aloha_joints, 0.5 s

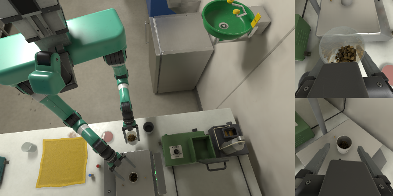R joints -26 18 82 0 -51 0, 492 45 195, 68 34 -65, 45 -89 0, 80. L joints -12 -22 115 0 -50 0, 313 133 129, 67 -14 -73, -21 -98 0, 71. Torso joints 503. Base. Camera 573 133 1273, -40 17 -90, 39 92 0
[-0.214, -0.385, 2.015, -0.004, -0.878, 0.003, 0.89, -0.460, 0.320, 1.436, 0.001, -0.891, -0.005, 1.00, 0.503, 0.000, 0.000, 0.000]

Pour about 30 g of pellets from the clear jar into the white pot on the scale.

[-0.213, -0.385, 2.016, -0.004, -0.878, 0.001, 0.83, -0.460, 0.320, 1.436, 0.001, -0.891, -0.006, 1.00, 0.504, 0.000, 0.000, 0.000]
